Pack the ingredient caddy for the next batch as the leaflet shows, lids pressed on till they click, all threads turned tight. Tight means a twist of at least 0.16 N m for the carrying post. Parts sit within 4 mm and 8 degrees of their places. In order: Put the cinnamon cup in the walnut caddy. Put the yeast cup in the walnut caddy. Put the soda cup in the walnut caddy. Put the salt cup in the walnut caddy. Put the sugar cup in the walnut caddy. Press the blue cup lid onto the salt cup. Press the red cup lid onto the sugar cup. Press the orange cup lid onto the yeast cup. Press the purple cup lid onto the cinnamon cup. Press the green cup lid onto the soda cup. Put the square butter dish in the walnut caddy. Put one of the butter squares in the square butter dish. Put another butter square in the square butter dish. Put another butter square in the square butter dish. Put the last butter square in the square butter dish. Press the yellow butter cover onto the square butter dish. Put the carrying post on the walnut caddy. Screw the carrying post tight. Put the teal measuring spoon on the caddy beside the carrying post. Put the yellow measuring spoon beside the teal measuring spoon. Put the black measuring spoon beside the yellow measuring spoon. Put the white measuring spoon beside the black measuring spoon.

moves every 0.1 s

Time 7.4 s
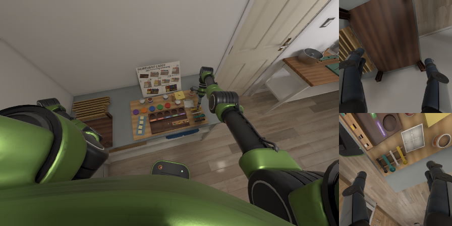C561 R563692384500600500516500599127t500425646i512574647m488574647e563605320 L331692319500600500483500401126t500575645i512426647m488426647e405637287 E509562

R501498497t500501500i500499500m500499500 L501499499
R503499498501502499500t500509500i500491500m500491500 L502498500
R507500501502505498500t500512500i500488500m500488500 L503497502501501501500
R516501505505513496500t500511499i500489499m500489499 L505495507502502502500
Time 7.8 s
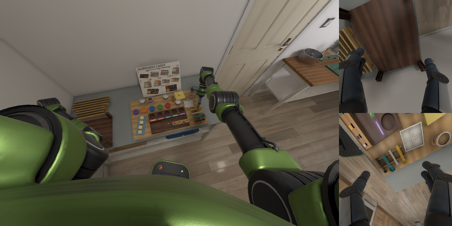C561 R564692385502600501519499598111t500435646i512563647m488563647e564605320 L331692320500600500483500401126t500575645i512426647m488426647e405637287 E509562

R527502511508521493500t500510499i500490499m500490499 L508492513503504504500
R538503514511531490500t500511500i500489500m500489500 L513489520503505505500
R547504516513539489500t500512500i500488500m500488500 L519487526504507506500
R552503515514545489500t500512500i500488500m500488500 L526486532505509506500
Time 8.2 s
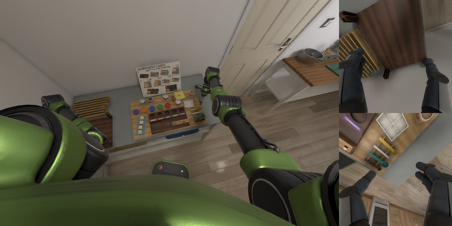C561 R576693390514599510550484585084t500449645i512550647m488550647e568609317 L335688327494600504477502403126t500575645i512426647m488426647e409639288 E509562

R554501513513548490500t500512500i500488500m500488500 L533486535506510507500
R552499509512550492500t500504500i500497500m500497500 L539487535506511506500
R551498505511550495500t500516498i500487499m500487499 L544490534506512506500
R548497500511551497500t500503500i500498500m500498500 L547493531505513504500
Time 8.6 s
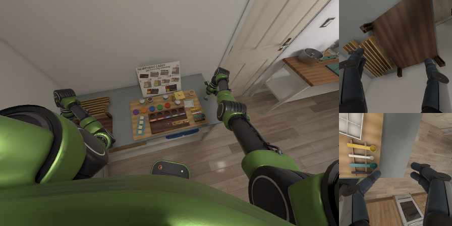C561 R593693394529595510585470544059t500463645i512538646m488538646e575615313 L347685338488599511465506407126t500575645i512426647m488426647e418643288 E509562

R545497497510551499500t500516498i500487499m500487499 L550497528504513503500
R541496495509551502500t500497501i500501501m500501501 L553501523503513502500
R538495493508551504500i500502500m500502500 L555506519502512501500
R534495492508551507500 L555510515501512500500
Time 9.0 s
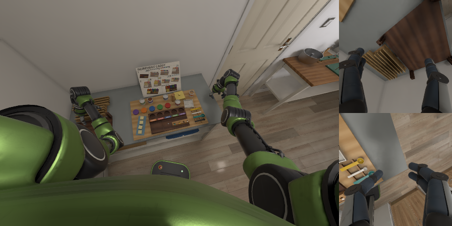C561 R606692393530595502595470488058t500462646i512537647m488537647e581620308 L363686347487598516452508413126t500575645i512426647m488426647e428647285 E509562

R531494492508551509500 L555514511499512499500
R527493492508550512500i500501500m500501500 L552516506498511498500
R525491493508549514500 L547518502497510498500
R521491494507546515500 L540517499497509497500
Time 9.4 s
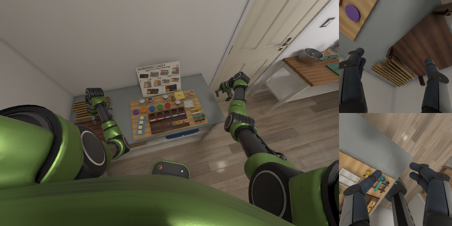C561 R615690391517598496576485436061t500461646i512538646m488538646e586625302 L380691349491598515442506419126t500575645i512426647m488426647e436651281 E509562

R517490496507541515500 L533515497497508498500
R512491497506532513500 L524512497498506498500
R508492498505523510500 L516508497
R504495498503514506500 L510505498499502499500
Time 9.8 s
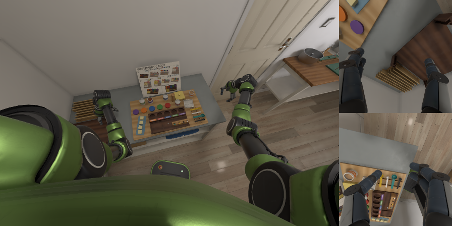C561 R618688390502600499550498413061t500461646i512538646m488538646e588628297 L387695349493599513437506423126t500575645i512426647m488426647e439652278 E509562

hold
hold
R500498499
hold
hold
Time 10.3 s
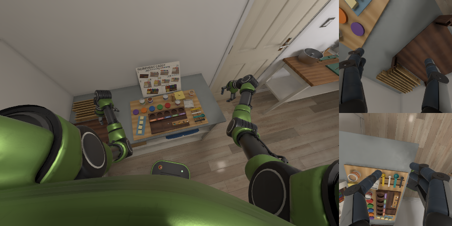C561 R618687390500600500546500411061t500461646i512538646m488538646e589629296 L388695348494599512436505423126t500575645i512426647m488426647e440652278 E509562

hold
hold
R500499498 L500499498
hold
hold
R500498498 L499499498
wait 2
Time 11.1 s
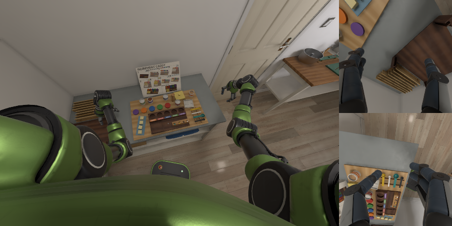C561 R619687390500600500546500411061t500461646i512538646m488538646e589629296 L388695348494599512436505423126t500575645i512426647m488426647e440652278 E509562

L500499499
B500500501
B500500506
B499501516
B499502528
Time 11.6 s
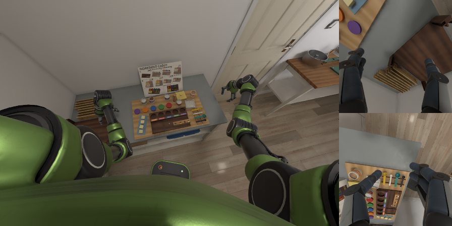C561 R618687390500600500546500411061t500461646i512538646m488538646e589629295 L388695348493599512436505423126t500575645i512426647m488426647e440652278 E509562

B498503540
B498504550
B497505558
B497505566
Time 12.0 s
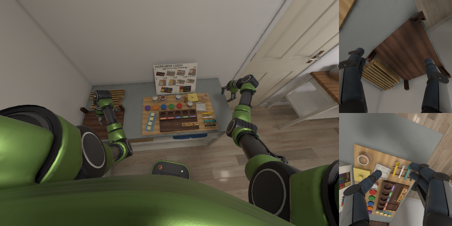C561 R618687390500600500546500411061t500461646i512538646m488538646e591629294 L388695348494599512436505423126t500575645i512426647m488426647e441652279 E509562

B496505572
B496506577
R500499498 B496506580
B496506582
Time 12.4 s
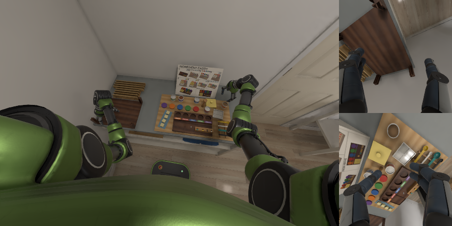C561 R618687390500600500546500411061t500461646i512538646m488538646e591629293 L388695348494599512436505423126t500575645i512426647m488426647e442652279 E509562

B496506582
B496506580
B496506576
B497505570
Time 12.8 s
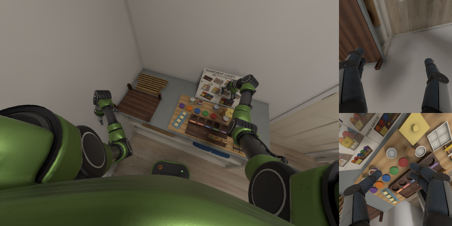C561 R619687390500600500546499411061t500461646i512538646m488538646e591629294 L388695348494599512436506423126t500575645i512426647m488426647e442652279 E509562

B497505563
B497504555
B498503546
B499502535
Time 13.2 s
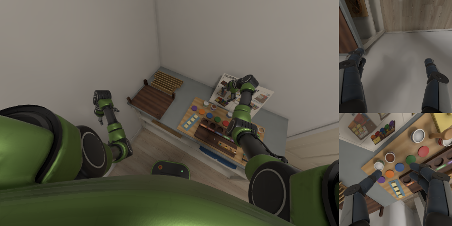C561 R619687390501600500546499411061t500461646i512538646m488538646e590629295 L389695348494599512436506423126t500575645i512426647m488426647e441652278 E509562

B499502524
B499501512
hold
hold
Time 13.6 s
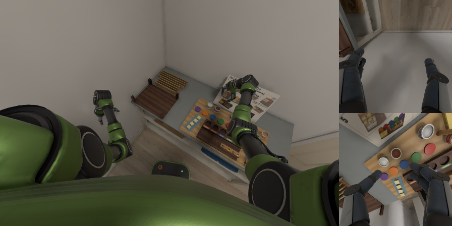C561 R619687390500600500546499411061t500461646i512538646m488538646e589629296 L388695348494599512436506423126t500575645i512426647m488426647e440652278 E509562

hold
hold
hold
hold
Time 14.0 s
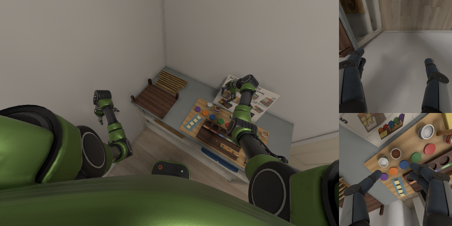C561 R619687390500600500546500411061t500461646i512538646m488538646e589629296 L388695348494599512436505423126t500575645i512426647m488426647e440652278 E509562

R500501499 L500502499
R500506499e501506502 L500507499e500507501
R500514499e501514502 L500515499e500515502
R500523498e500522502 L500523499e500523501
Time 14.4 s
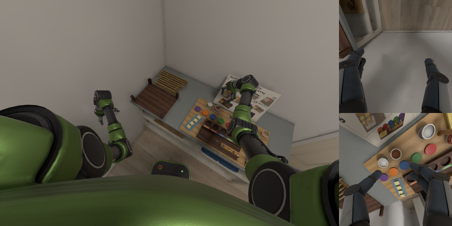C561 R619687390500600500546500411061t500461646i512538646m488538646e589628296 L388696348494599512436505423126t500575645i512426647m488426647e440651278 E509562

R500531499e500525502 L500530499e500526501
R500533499e501526502 L500532499e500527501
R500530499e501526502 L500531499e500528501
R500527499e500527502 L500528499e500528501
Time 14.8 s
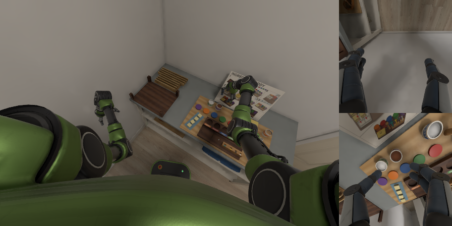C561 R619689390500600500546500411061t500461646i512538646m488538646e589628296 L388697348494599512436505423126t500575645i512426647m488426647e440651277 E509562

R500527498e500527502 L500528498e500528501
R500527498e500527502 L500527498e500528501
R500527498e500526502 L500527499e500528501
R500527499e500526502 L500527499e500527502
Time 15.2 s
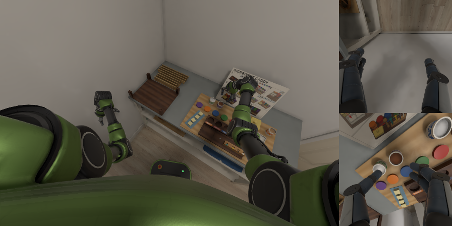C561 R619689390500600500546500411061t500461646i512538646m488538646e589628296 L388697348494599512436505423126t500575645i512426647m488426647e440651277 E509562

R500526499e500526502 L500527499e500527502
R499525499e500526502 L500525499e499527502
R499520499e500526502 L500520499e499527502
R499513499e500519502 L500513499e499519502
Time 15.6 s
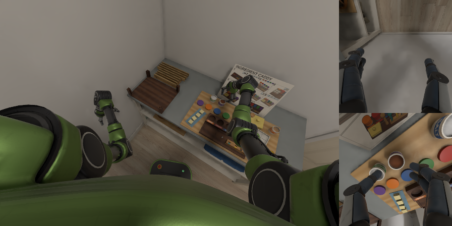C561 R618688390500600500546500411061t500461646i512538646m488538646e589628296 L388696348494599512436505423126t500575645i512426647m488426647e440651277 E509562

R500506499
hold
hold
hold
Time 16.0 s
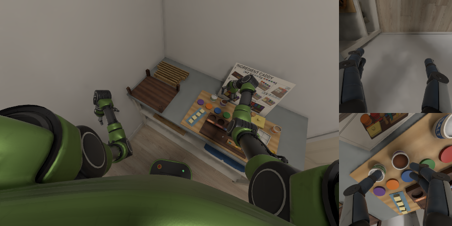C561 R619687390500600500546500411061t500461646i512538646m488538646e589629296 L388695348494599512436505423126t500575645i512426647m488426647e440652278 E509562

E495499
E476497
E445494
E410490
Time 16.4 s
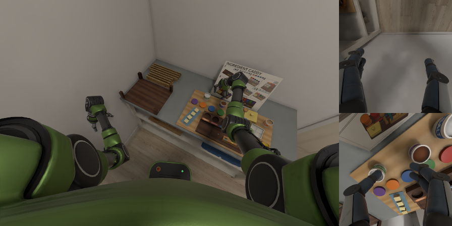C561 R598687403500600500557500418061t500461646i512538646m488538646e581629306 L375695333492599511446505416126t500575645i512426647m488426647e435652269 E502561

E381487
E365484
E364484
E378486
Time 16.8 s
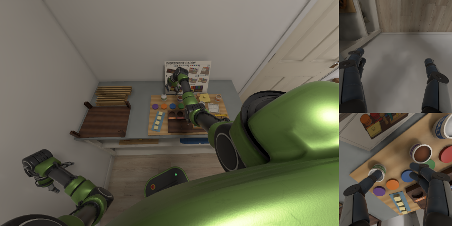C557 R497688426500600500592500460061t500461646i512538646m488538646e532630335 L343696250487599506498505400126t500575645i512426647m488426647e427653227 E471557

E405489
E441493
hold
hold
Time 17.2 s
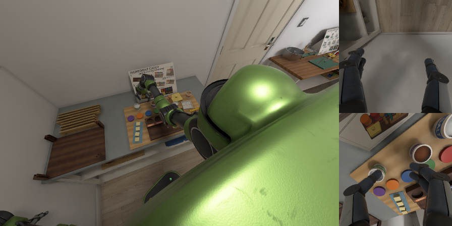C555 R447689417500600500599500485061t500461646i512538646m488538646e505631338 L344697207486599502524505403126t500575645i512426647m488426647e431654207 E456555

hold
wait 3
R505497500500501500500
R511496500
R525502502500503500500
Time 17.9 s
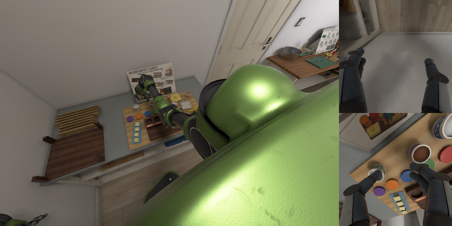C555 R447688417500600500599500485061t500461646i512538646m488538646e505631338 L344697206486599502525505403126t500575645i512426647m488426647e432654207 E455555

R537510503500505500500
R547518505500507500500
R547521505500507500500
R538521504500505500500
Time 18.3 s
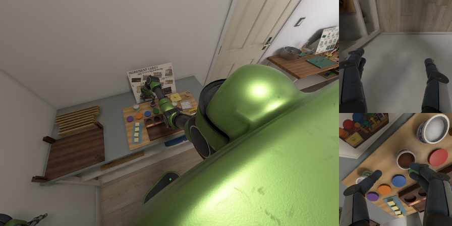C555 R459693419500600500598500479061t500461646i512538646m488538646e511636335 L344697206486599502525505403126t500575645i512426647m488426647e432654207 E455555

R524517502500503500500
R512511501
R505505500
hold
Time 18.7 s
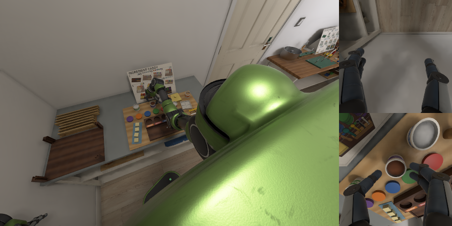C555 R465697420500600500597500476061t500461646i512538646m488538646e514637335 L344697206486599502525505403126t500575645i512426647m488426647e431654207 E455555

hold
hold
R500505498
R499512498500501500500
